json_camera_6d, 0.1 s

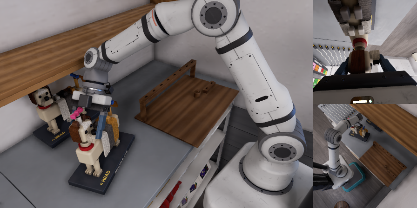R -216 87 688, -17 99 0, 95 16 -26, 78. Base. Camera 699, -2 -80 -60
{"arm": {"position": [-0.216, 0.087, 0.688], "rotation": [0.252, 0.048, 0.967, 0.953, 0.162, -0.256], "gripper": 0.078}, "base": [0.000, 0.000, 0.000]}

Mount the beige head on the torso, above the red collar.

{"arm": {"position": [-0.216, 0.092, 0.693], "rotation": [0.252, 0.049, 0.966, 0.953, 0.162, -0.257], "gripper": 0.066}, "base": [0.000, 0.000, 0.000]}
